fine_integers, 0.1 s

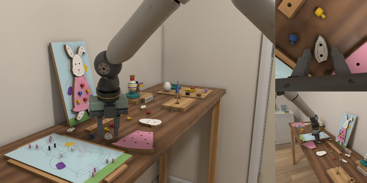R 611 55 827, 15 -15 -98, -71 -71 0, 37. Camera 160 632 1129, 50 -84 -23, -86 -51 -1
61125,5506,82744,28166,-11651,3029,3713

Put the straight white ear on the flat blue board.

61178,5470,81702,28177,-11644,3046,3713
